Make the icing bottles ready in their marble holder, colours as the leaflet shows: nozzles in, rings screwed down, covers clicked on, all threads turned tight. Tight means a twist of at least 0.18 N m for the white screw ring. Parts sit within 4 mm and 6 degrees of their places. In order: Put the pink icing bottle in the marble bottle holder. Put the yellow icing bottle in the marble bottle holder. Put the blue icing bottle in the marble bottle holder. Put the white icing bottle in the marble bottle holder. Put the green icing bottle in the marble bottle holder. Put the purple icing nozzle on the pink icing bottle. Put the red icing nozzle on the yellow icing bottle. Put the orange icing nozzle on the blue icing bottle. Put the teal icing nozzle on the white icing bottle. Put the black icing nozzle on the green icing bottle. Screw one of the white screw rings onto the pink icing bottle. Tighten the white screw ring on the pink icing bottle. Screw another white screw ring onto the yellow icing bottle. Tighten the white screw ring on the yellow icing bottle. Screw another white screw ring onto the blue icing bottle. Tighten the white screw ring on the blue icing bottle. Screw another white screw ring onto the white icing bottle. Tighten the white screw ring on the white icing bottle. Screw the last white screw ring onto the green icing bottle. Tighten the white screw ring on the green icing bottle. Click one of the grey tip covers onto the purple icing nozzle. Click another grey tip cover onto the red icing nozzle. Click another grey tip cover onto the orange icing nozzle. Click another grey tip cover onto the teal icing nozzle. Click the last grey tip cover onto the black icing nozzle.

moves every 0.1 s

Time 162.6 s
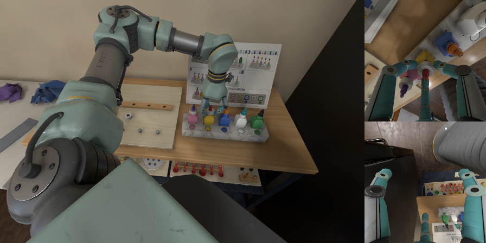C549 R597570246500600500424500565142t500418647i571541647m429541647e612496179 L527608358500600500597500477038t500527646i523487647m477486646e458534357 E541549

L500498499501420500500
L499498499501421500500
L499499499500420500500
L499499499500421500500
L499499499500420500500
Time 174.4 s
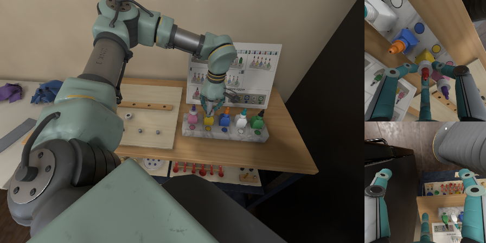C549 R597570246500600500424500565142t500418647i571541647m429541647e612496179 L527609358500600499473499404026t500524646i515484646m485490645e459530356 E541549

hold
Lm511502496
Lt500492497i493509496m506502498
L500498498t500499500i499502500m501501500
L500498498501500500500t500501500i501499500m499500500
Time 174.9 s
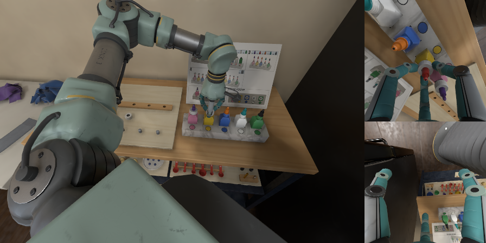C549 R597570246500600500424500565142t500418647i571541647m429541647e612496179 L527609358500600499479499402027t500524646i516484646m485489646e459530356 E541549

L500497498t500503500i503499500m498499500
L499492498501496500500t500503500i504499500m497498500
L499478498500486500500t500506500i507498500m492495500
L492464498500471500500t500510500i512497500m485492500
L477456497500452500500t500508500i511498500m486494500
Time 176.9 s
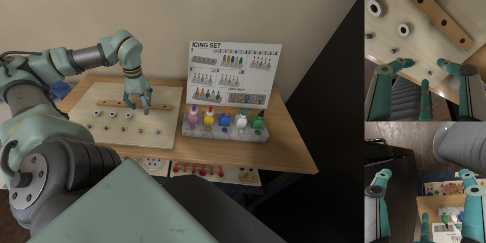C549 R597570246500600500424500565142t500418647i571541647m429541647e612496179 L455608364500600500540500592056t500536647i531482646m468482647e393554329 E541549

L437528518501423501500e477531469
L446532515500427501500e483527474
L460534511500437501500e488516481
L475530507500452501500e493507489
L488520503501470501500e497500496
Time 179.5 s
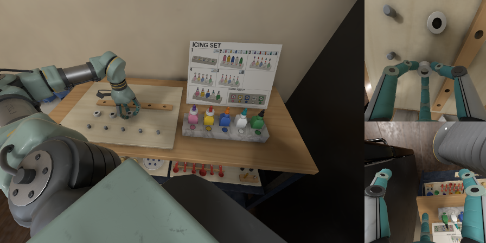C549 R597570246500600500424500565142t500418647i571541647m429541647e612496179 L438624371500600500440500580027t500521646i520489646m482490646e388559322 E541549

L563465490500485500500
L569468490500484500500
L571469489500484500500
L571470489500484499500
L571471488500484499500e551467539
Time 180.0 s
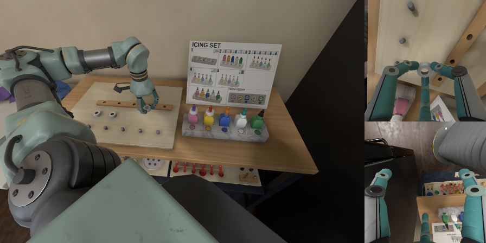C549 R597570246500600500424500565142t500418647i571541647m429541647e612496179 L462612368499600500425499567027t500521646i520488646m482490646e400550336 E541549

L571471488500483499500
L571470489500483500500
L571470489500483500500
L571470489500484500500
L572471488500484499500
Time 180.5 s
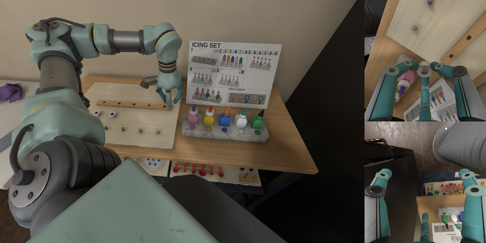C549 R597570246500600500424500565142t500418647i571541647m429541647e612496179 L489602364499600500413499549027t500521646i520488646m482490646e420539349 E541549

L571471488500484499500
L571471488500484499500
L571471489500484499500
L571471489500484499500
L572473489500483499500e573480504
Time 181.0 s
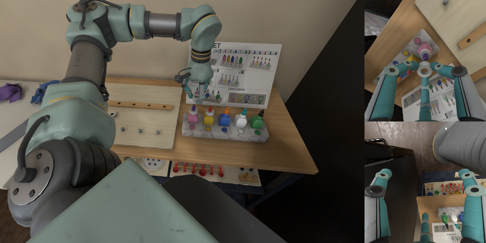C549 R597570246500600500424500565142t500418647i571541647m429541647e612496179 L515591361499600500405499530027t500521646i520488646m482490646e445531355 E541549

L572478489500483500500
L570490489500484500500
L564504489500484500500
L548518491500486499500
L530526494500489499500
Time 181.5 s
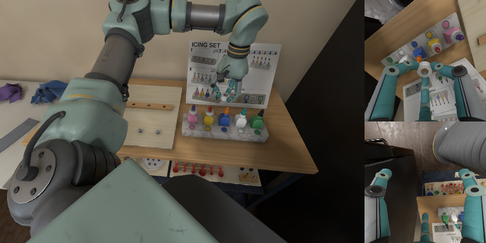C549 R597570246500600500424500565142t500418647i571541647m429541647e611496179 L540588357499600500400499510027t500521646i520488646m482490646e470527355 E541549

L514522497500493499500
hold
hold
L499501499
hold
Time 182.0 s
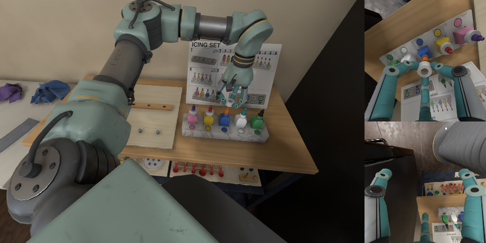C549 R597570246500600500424500565142t500418647i571541647m429541647e611496179 L544594356500600500400500504027t500521646i520488646m482490646e474531355 E541549

hold
L499499500
hold
L498501500
L497504500
L496511499
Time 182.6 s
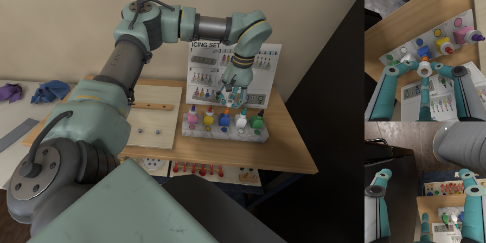C549 R597570246500600500424500565142t500418647i571541647m429541647e611496179 L544594356500600500400500504027t500521646i520488646m482490646e473532355 E541549

L497519499
L498523499
L499521500
L499518500
L499514500501500499500
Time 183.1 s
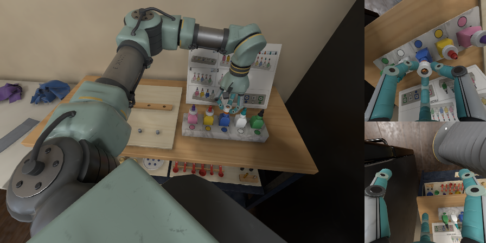C549 R597570246500600500424500565142t500418647i571541647m429541647e611496179 L543602357500600500400500504027t500521646i520488646m482490646e473536356 E541549

L499512499
L498511499
L499508499500503500500
L499506499500510500500
L499504499500521500500
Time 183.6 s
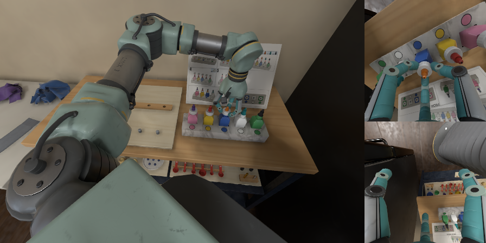C549 R597570246500600500424500565142t500418647i571541647m429541647e611496179 L543606357500600500400500505027t500521646i520488646m482489646e473539357 E541549

L499502499500534500500
L499501500500548500500
L499501500500560500500
L500501500500568500500
L500501500500573500500
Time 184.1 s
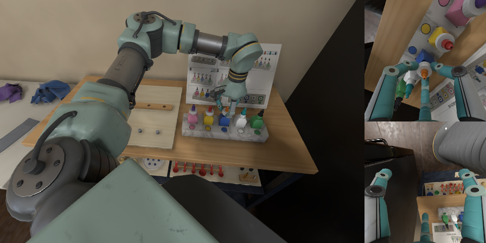C549 R597570246500600500424500565142t500418647i571541647m429541647e611496179 L544607357500600500420500560027t500520646i520488646m482490646e473537357 E541549

L500501499500575500500
L500501499501577500500
L499501499501577500500
L499501499501577500500
L499501499500577501500
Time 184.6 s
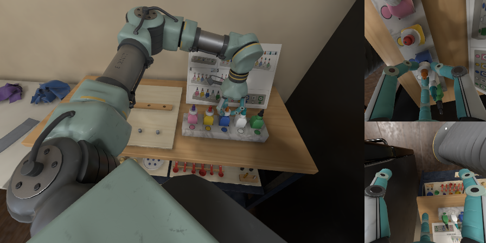C549 R597570246500600500424500565142t500418647i571541647m429541647e612496179 L544607357501600500503500600027t500521646i520488646m482490646e474534356 E541549

L499501499500577501500
L499501499500577501500e506491497
L498501499500577500500
L498501498500577500500
L498501498500577500500
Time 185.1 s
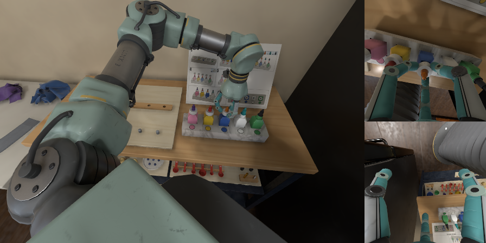C549 R597570246500600500424500565142t500418647i571541647m429541647e611496179 L544607356500600500584500554027t500521646i519488646m482490646e475531355 E541549

L498501499500577500500
L498501499500577500500i488510494m516508492
L497501499500577500500
L497501499500577500500
L498501499500569500500
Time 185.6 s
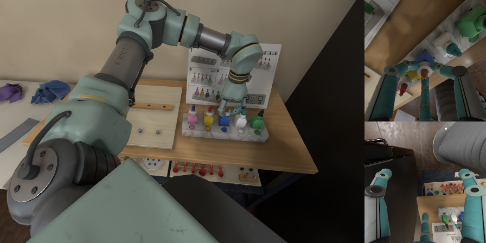C549 R597571246500600500424500565142t500418647i571541647m429541647e611496179 L544607356500600500592500460027t500521646i520489646m482489646e475529355 E541549

L498501500500555500500
L498501500500541500500
L498501500500532500500
L498501500500528500500
L498501500500526500500
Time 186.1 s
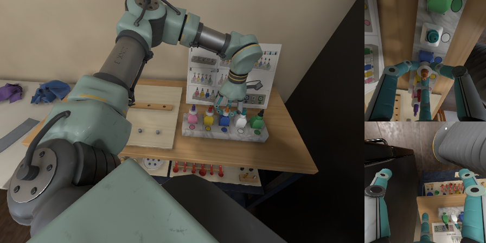C549 R597570246500600500424500565142t500418647i571541647m429541647e612496179 L543607356500600500555500417027t500521646i520489646m482489646e475528355 E541549

L498501500500534500500
L498501500500547500500i486508494m514508493
L498501500501561500500
L498501500501570501500
L498501500501574501500
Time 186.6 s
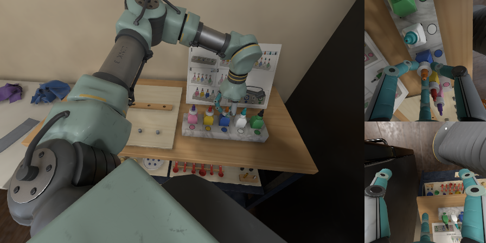C549 R597570246500600500424500565142t500418647i571541647m429541647e612496179 L543607356501600500499500400027t500521646i520488646m482489646e475528354 E541549

L498501501500576501500
L498501501500565500500
L498501501500545500500
L498501500500524500500
hold
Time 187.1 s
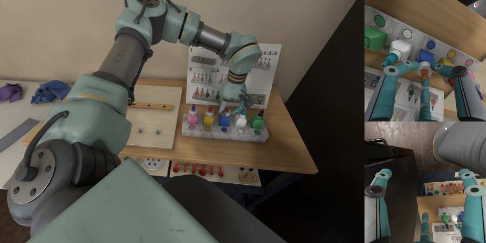C549 R597571246500600500424500565142t500418647i571541647m429541647e611496179 L543608356500600500432501427027t500521646i520488646m482489646e476527354 E541549

hold
hold
hold
L499500499500499500500t500494498i493505497m508504497
L500500499500496500500t500500499i499500500m501500500
L500500499500491500500t500502500i501499500m499499500
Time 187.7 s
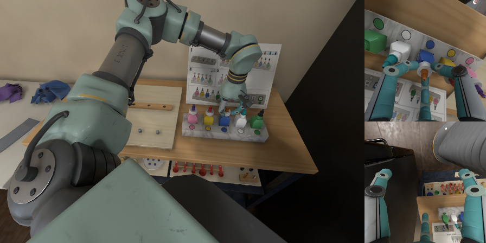C549 R597570246500600500424500565142t500418647i571541647m429541647e611496179 L543607356500600500430501428028t500521646i520488646m482489647e476527354 E541549

L500501499500485500500t500503500i502499500m498499500
L500500499500473500500t500503500i503498500m497499500
L499499499500460500500e504502500
L499498500500446500500i501500500
L499498500500435500500t500501500i499501500m498499500
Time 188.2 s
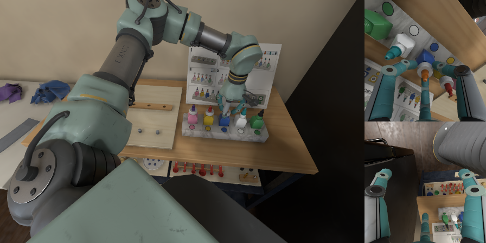C549 R597570246500600500424500565142t500418647i571541647m429541647e611496179 L543608356500600500460500409035t500525646i523486646m478488647e476527354 E541549

L499499500500427500500t500501500i499501500
L499499499500423500500t500502501
L499499499500422500500i501500501
L499499499500421500500e500504501
L499499499500421500500
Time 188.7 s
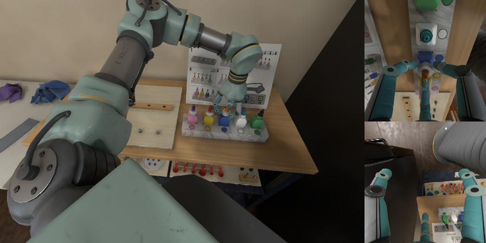C549 R597570246500600500424500565142t500418647i571541647m429541647e611496179 L543608356500600500551500414038t500527647i523487647m477487647e476529354 E541549

L499499499500421500500
L499498499501421500500
L499498499501421500500
L498498499501421500500
L498499499500422499500
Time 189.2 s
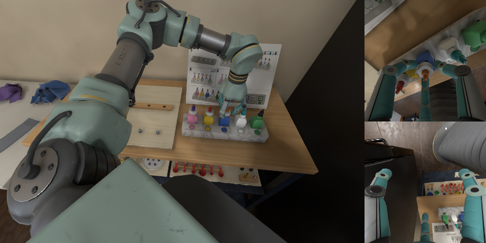C549 R597571246500600500424500565142t500418647i571541647m429541647e611496179 L543608356500600500600500498038t500527647i524487647m477487647e475530355 E541549

L499499500500422499500
L499499500500421500500e501506501
L499499500500421500500
L499498499500421500500
L499498499500421500500
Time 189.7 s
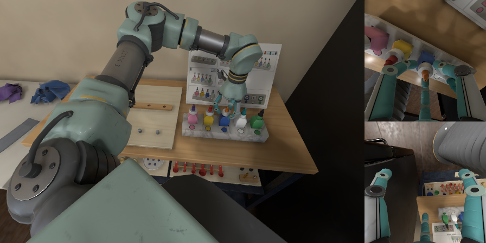C549 R597570246500600500424500565142t500418647i571541647m429541647e611496179 L543608356500600500556500583038t500527647i524487647m477487647e474532355 E541549

L499499499500423500500
L499499499500432500500
L499499500500444500500
L499499499500463500500
hold
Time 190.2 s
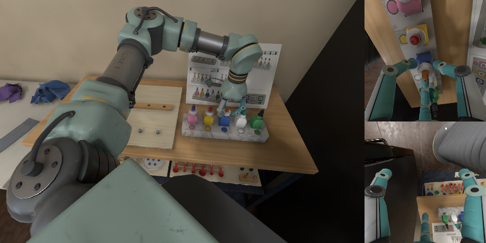C549 R597570246500600500424500565142t500418647i571541647m429541647e611496179 L543608356500600500476500597038t500527647i524487647m477487647e474535356 E541549

L499499499
hold
hold
hold
L499499499500501500500t500495500i495502500m504502500
L500499499500503500500t500494500i495503500m505503500
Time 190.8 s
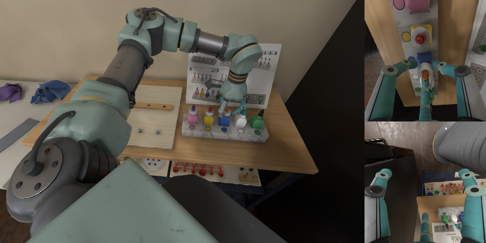C549 R597570246500600500424500565142t500418647i571541647m429541647e611496179 L543608356500600500469500595038t500527647i524487647m477487647e474535356 E541549

L500499499500507500500t500494500i494503500
L499499499500511500500t500494500i494503500m501500500
L499499499500520500500t500497498i496502498m504502498
L499499499500530500500t500492496i491506495m510505495
L499499499500545500500t500491495i489508493m514508493
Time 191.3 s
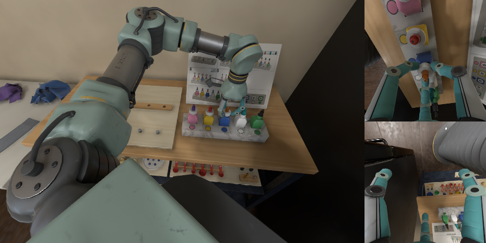C549 R597570246500600500424500565142t500418647i571541647m429541647e611496179 L544608356500600500485500599029t500522647i518488647m479489647e474535356 E541549

L499499500500558500500m513507494
L499498499500567500500
L499498499500572500500t500492497i490507495m513506495
L499498499500574499500
L499498499500575499500
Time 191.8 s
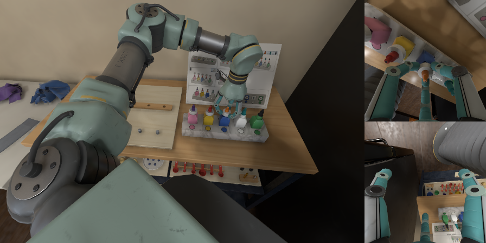C549 R597570246500600500424500565142t500418647i571541647m429541647e611496179 L543608356500600500561500579027t500521646i518489646m480489646e475533355 E541549

L499498499500575500500t500490496i489508494m514506494e505491497
L498498499500575500500t500489495i487509493m515507493
L499498499500575500500t500487494i486510492m517508492
L499498499500575500500
L499499500500575500500t500488495
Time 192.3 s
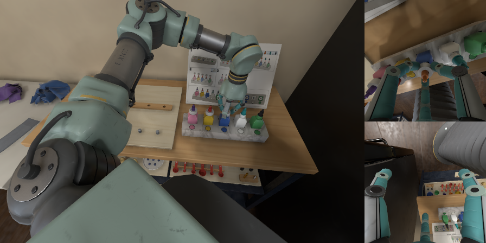C549 R597570246500600500424500565142t500418647i571541647m429541647e611496179 L543608356500600500600500496027t500521646i518489646m481489646e475530355 E541549

L499499500500575500500
L499499500500575500500
L499498499500575500500
L499498499500575500500
L499498499500575500500
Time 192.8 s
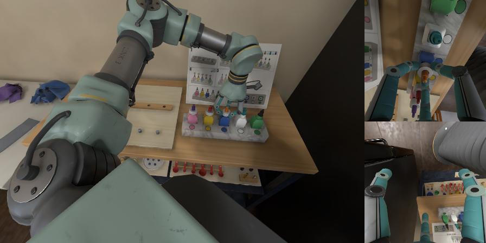C549 R597570246500600500424500565142t500418647i571541647m429541647e611496179 L544608356500600500554500416027t500521646i518490646m481489646e476528354 E541549

L498499499500575500500t500490496i488508494m514507494
L498499499500575500500t500489496i486509493m515508493
L498499499500575500500t500488495m516508492
L499499500500573500500i485509492
L499499500500565500500
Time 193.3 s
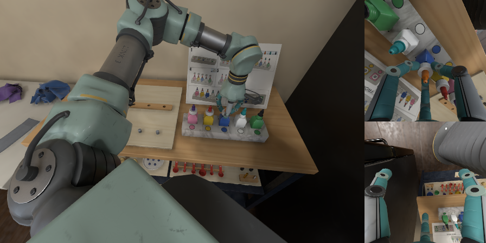C549 R597570246500600500424500565142t500418647i571541647m429541647e611496179 L543608356500600500462500407027t500521646i518489646m481489646e476527354 E541549

L499498500500554500500
L499498500500536500500t500489495i487508493m514508493
Lt500491497i490507495m511506495
L499498499500509500500
Lm512506495
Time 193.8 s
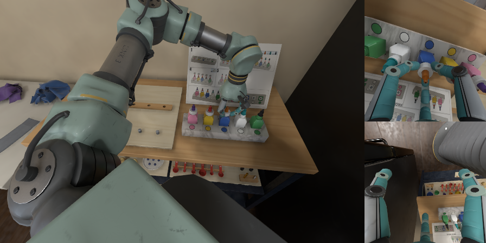C549 R597570246500600500424500565142t500418647i571541647m429541647e611496179 L543608356500600500424500435027t500522647i519490646m481489646e476527354 E541549

hold
hold
L499498499500499500500t500493497i492505496m509504496
L499498499500496500500t500498499i497502499m503502499
L499498499500491500500t500501500i501500500m499500500
L499499499500485500500t500502500i502499500m498499500
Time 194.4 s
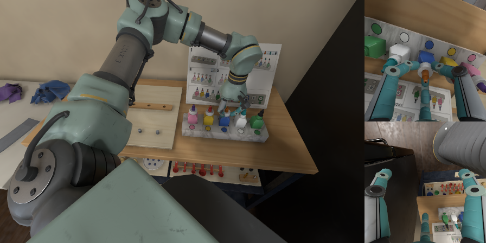C549 R597570246500600500424500565142t500418647i571541647m429541647e611496179 L543608356500600500425500434029t500523647i520489647m480489647e476527354 E541549

L499499499500473500500t500503500i503498500m497498500
L499499499500460500500t500504500i503498500m497498500
L499499500500445500500e502501500
L499499500500434500500
L499499500500427500500
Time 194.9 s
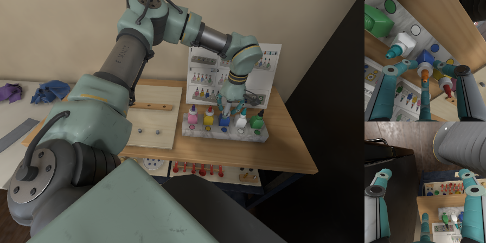C549 R597570246500600500424500565142t500418647i571541647m429541647e611496179 L544608356500600500467500406038t500527647i523487647m476486647e476527354 E541549

L499498499500423500500
L498498499500421500500
L498498499501421500500
L498499499501421500500
L499499499501421500500
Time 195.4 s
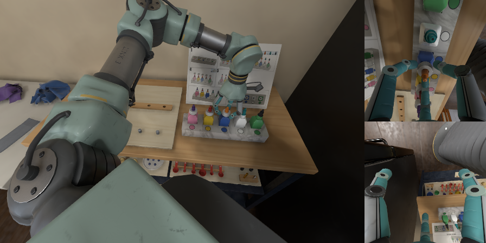C549 R597571246500600500424500565142t500418647i571541647m429541647e611496179 L543608356500600500561500420038t500527647i523487647m476486647e476528354 E541549

L499499499500420500500
L499499500500420499500
L499498500500420499500
L499499499500420500500
L499499499500421500500e502505501
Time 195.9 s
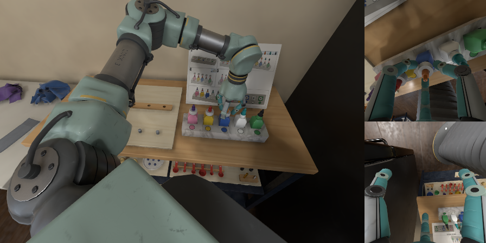C549 R597571246500600500424500565142t500418647i571541647m429541647e611496179 L543608356500600500600500510038t500527647i523487647m476486647e475531355 E541549

L499499499500420500500
L499498499500420500500
L499498499500420500500
L499498499500421500500
L499499500500421500500
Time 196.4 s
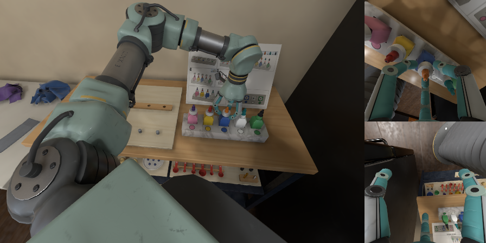C549 R597571246500600500424500565142t500418647i571541647m429541647e611496179 L544608356500600500544500590038t500527647i523487647m476486647e474533356 E541549

L499499499500421500500
L499499500500422500500
L499499499500431500500
L499499499500444500500
L499499499500463500500
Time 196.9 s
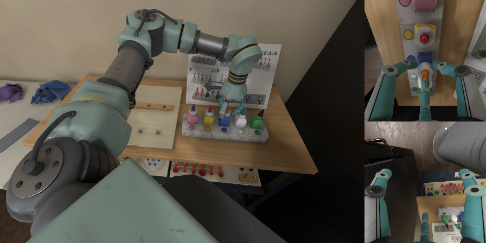C549 R597571246500600500424500565142t500418647i571541647m429541647e612496179 L543608356500600500454500589038t500527647i523487647m476486647e474536356 E541549

hold
L499499499500491500500
hold
hold
hold
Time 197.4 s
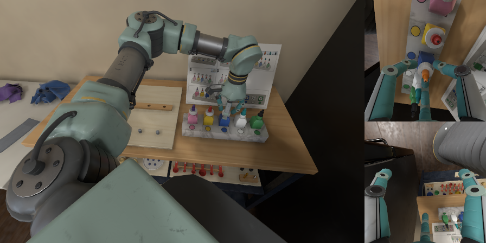C549 R597571246500600500424500565142t500418647i571541647m429541647e612496179 L543608356500600500438500579038t500527647i523487647m476486647e474537356 E541549

L499499500500502500500t500494500i496502500m505503500
L500499500500504500500i495503500
L500499500500507500500t500494500i495503500m505503500
L500498499500511500500t500496499i495503499
L499498499500519500500t500495498i496502498m505503498
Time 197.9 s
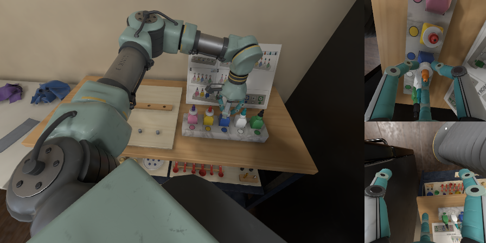C549 R597571246500600500424500565142t500418647i571541647m429541647e612496179 L544608356500600500444500583030t500522647i520489647m479488648e474537356 E541549

L499499499500530500500t500491496i490506495m511506495
L499499499500546500500t500487494i485509492m517509491e502493498
L499499499500560500500t500487494i485510492m517509491
L499498499500570500500
L499498500500575500500
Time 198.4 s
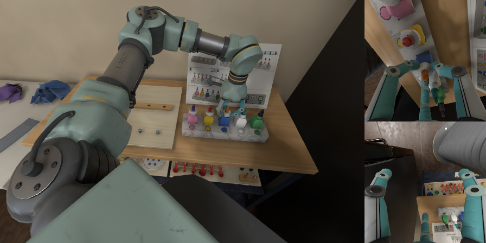C549 R597571246500600500424500565142t500418647i571541647m429541647e611496179 L544608356500600500505500600027t500521646i519489646m481489647e475534356 E541549

L499498499500578500500
L499498500500578499500
L499498499500579499500
L499498499500579500500
L499498499500579500500
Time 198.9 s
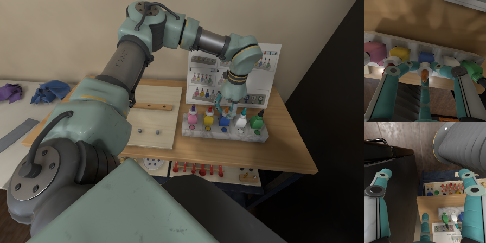C549 R597570246500600500424500565142t500418647i571541647m429541647e611496179 L544608356500600500587500550027t500521646i519489646m481489647e475532355 E541549

L499498499500579500500
L499499499500578500500
L498499499500578500500
L499499499500579500500
L498498500500578500500
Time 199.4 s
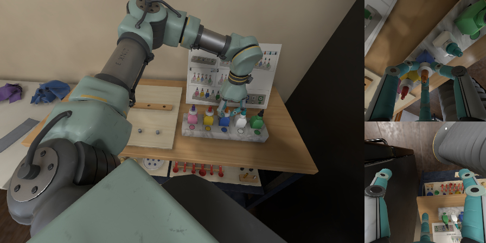C549 R597571246500600500424500565142t500418647i571541647m429541647e611496179 L544608356500600500593500463027t500521646i519489646m481489647e476530355 E541549

L499498500500571500500
L499498500500563500500
L499498499500557500500
L499498500500553500500
L498499499500552500500
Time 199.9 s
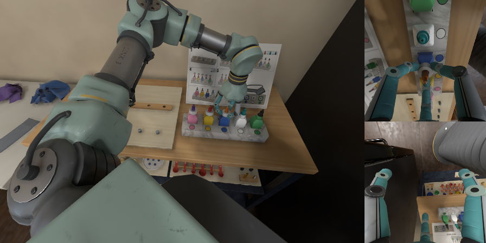C549 R597571246500600500424500565142t500418647i571541647m429541647e611496179 L544608356500600500529500404028t500521646i517487646m478492647e476529354 E541549

L498499500500550500500i488512493m519505492
L498498500500542500500e503496498
L499498500500532500500i490516492m521500492
L499498500500524500500i491518492m520499492
L499499500500520500500i492520492m521498492
